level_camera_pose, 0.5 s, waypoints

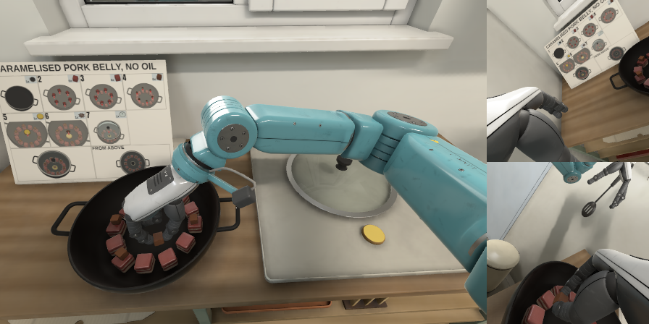R -143 337 194, -16 99 -6, -92 -17 -35, 4, tips 16 33 124, 16 59 125, 7 45 63. L -413 172 15, 0 100 0, 43 0 -90, 96, tips 15 12 123, 21 -106 124, 4 -106 125. Base. Head -26 42. Camera 436, 0 66 75, 100 0 0
R464584298484599494408483465004t500500500i500500500m500500500 L397543254500600500543500410096t500500500i500500500m500500500 B500500500 E500500

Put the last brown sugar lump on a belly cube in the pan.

R464589298484599494408483465000t501509498i502491497 E501500
